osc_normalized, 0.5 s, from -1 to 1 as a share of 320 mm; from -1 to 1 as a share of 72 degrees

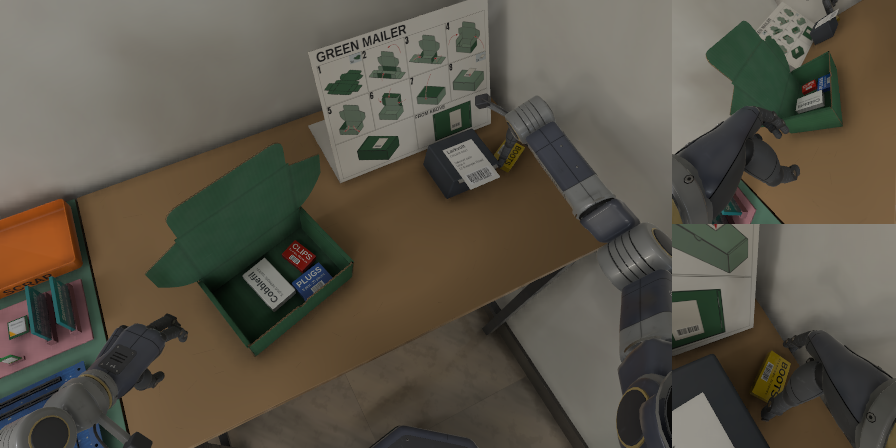R 579 -601 39, 0 0 -100, 32 -95 0, 96, tips 15 -11 123, 24 105 124, 6 106 125, -10 41 66, -22 39 60. L 554 251 138, 11 -16 -98, -55 81 -19, 53, tips 15 -13 124, 24 -81 125, 6 -81 125, -10 -40 66, -21 -39 60. Base. Camera 268 109 883, 39 -26 -88, -56 -83 -1

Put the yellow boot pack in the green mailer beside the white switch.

[0.001, -0.001, -0.057, 0.000, 0.000, 0.000, -0.88, 0.000, 0.023, 0.002, 0.000, -0.015, 0.002, 0.000, -0.017, 0.001, 0.000, 0.000, 0.000, 0.000, 0.000, 0.000, 0.000, 0.000, 0.000, 0.000, 0.000, 0.000, -0.10, 0.000, 0.000, 0.000, 0.000, 0.000, 0.000, 0.000, 0.000, 0.000, 0.000, 0.000, 0.000, 0.000, 0.000, 0.000, 0.000, 0.000, 0.000]
